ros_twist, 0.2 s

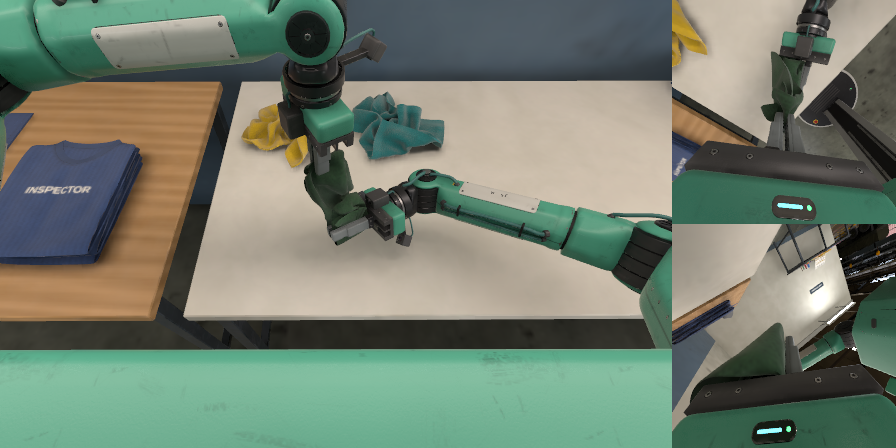R 440 0 141, -47 88 0, -83 -44 33, 6. L 464 24 303, 0 0 -100, -88 -48 0, 5. Base. Head 0 57. Camera 125 0 665, 54 0 -84, 0 -100 0

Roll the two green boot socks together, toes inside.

right_twist: {linear: {x: 0.002, y: 0.001, z: 0.000}, angular: {x: -0.63, y: 1.20, z: 0.00}}
right_gripper: {position: 0.000}
left_twist: {linear: {x: -0.008, y: 0.007, z: -0.027}, angular: {x: 0.00, y: 0.00, z: 0.00}}
left_gripper: {position: 0.002}
cmd_vel: {linear: {x: 0.000, y: 0.000}, angular: {z: 0.00}}
head: {pan: 0.00, tilt: 0.00}
